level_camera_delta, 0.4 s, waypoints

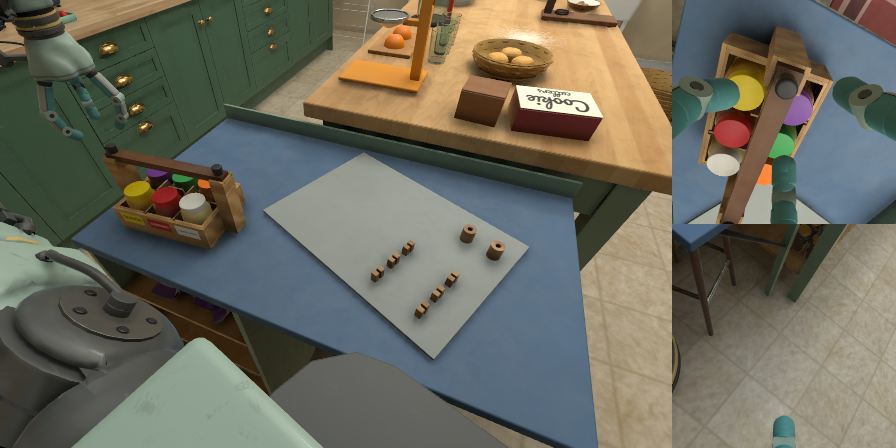R 508 324 -138, -2 57 82, 99 15 -8, 142, tips 0 -82 147, 71 41 147, -71 41 147. L -445 312 561, 0 100 1, -54 -1 84, 64, tips 0 42 147, 34 -19 147, -34 -20 147. Base. Head 38 46. Camera 522, 0 72 69, 100 0 0

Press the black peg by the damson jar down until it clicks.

R500500499m500500500 L511438484517500510516t500507500i507496499m493495500 B500500500
